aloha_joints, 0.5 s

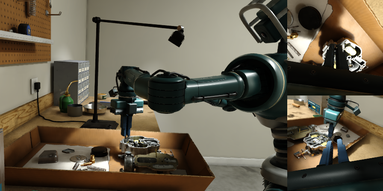R joints 59 11 -70 98 -102 29 -43, 409 217 178, 6 98 -21, 91 4 42, 12. L joints 71 77 -69 107 86 -93 -166, 407 396 90, 0 1 -100, -27 -96 -1, 6. Torso joints 429. Camera -231 1007 368, 67 -73 -16, -73 -68 6
[1.237, 1.340, -1.207, 1.875, 1.505, -1.631, -2.898, 0.06, 1.033, 0.185, -1.230, 1.707, -1.775, 0.504, -0.750, 0.11, 0.429]

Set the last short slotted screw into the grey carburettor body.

[1.268, 1.343, -1.246, 1.877, 1.511, -1.623, -2.177, 0.12, 1.033, 0.185, -1.230, 1.707, -1.774, 0.503, -0.750, 0.11, 0.429]
